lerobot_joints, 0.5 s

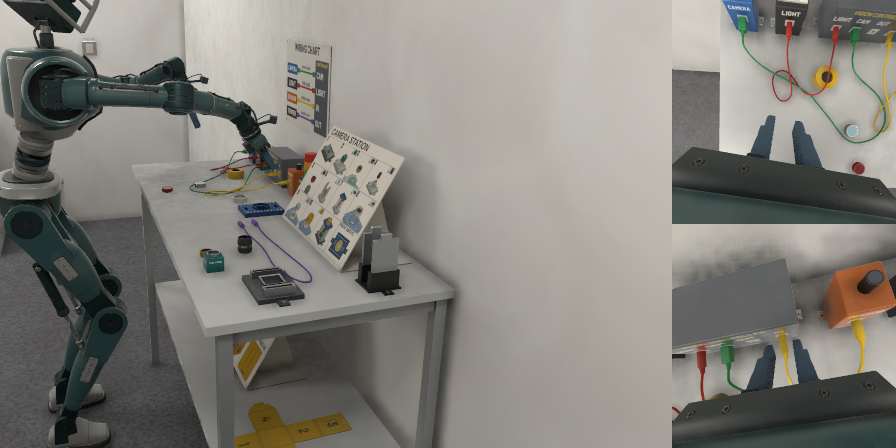R joints 89 18 -106 64 70 -53 56, 680 -111 79, 53 2 -85, 2 -100 -2, 26. L joints 69 42 -59 113 65 -98 50, 487 165 174, 34 -7 -94, -18 -98 1, 26. Torso joints 415. Base. Camera 67 -2061 572, 38 87 -32, 92 -39 4
{"right_j1.pos": 89.4, "right_j2.pos": 18.2, "right_j3.pos": -106.4, "right_j4.pos": 64.1, "right_j5.pos": 70.2, "right_j6.pos": -53.2, "right_j7.pos": 56.4, "right_grip.pos": 23, "left_j1.pos": 69.3, "left_j2.pos": 42.4, "left_j3.pos": -59.0, "left_j4.pos": 113.0, "left_j5.pos": 65.3, "left_j6.pos": -98.1, "left_j7.pos": 50.4, "left_grip.pos": 23, "t1.pos": 415.0, "forward.pos": 0.0, "left.pos": 0.0, "turn_left.pos": 0.0}

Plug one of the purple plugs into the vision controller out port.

{"right_j1.pos": 93.6, "right_j2.pos": 44.7, "right_j3.pos": -103.7, "right_j4.pos": 85.0, "right_j5.pos": 84.8, "right_j6.pos": -48.2, "right_j7.pos": 17.4, "right_grip.pos": 20, "left_j1.pos": 69.3, "left_j2.pos": 42.4, "left_j3.pos": -58.9, "left_j4.pos": 113.0, "left_j5.pos": 65.4, "left_j6.pos": -98.2, "left_j7.pos": 50.4, "left_grip.pos": 23, "t1.pos": 414.3, "forward.pos": 0.2, "left.pos": 0.0, "turn_left.pos": 0.0}
